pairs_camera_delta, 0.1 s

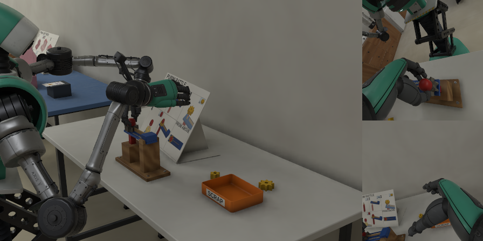R -48 -68 1372, 0 22 98, 95 -30 7, 96, tips 15 -12 123, 21 106 124, 4 106 125, -13 107 122, -28 104 102. L -189 1 1820, 3 95 31, 48 -29 83, 33, tips 15 -23 124, 24 -70 125, 6 -70 125, -10 -40 66, -21 -39 60. Base. Camera 1484, -2 -95 -31

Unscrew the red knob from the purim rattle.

R: position x=+0 y=+0 z=+0 rotation rx=+0.0 ry=+0.0 rz=+0.0 | L: position x=+0 y=-1 z=+0 rotation rx=+1.2 ry=+18.3 rz=+6.7 grip=-8 thumb thumb_x=+0 thumb_y=-4 thumb_z=+0 index index_x=+0 index_y=+5 index_z=+0 middle middle_x=+0 middle_y=+5 middle_z=+0 ring ring_x=+0 ring_y=+0 ring_z=+0 little little_x=+0 little_y=+0 little_z=+0 | base forward=+0 left=+0 turn_left=+0.0
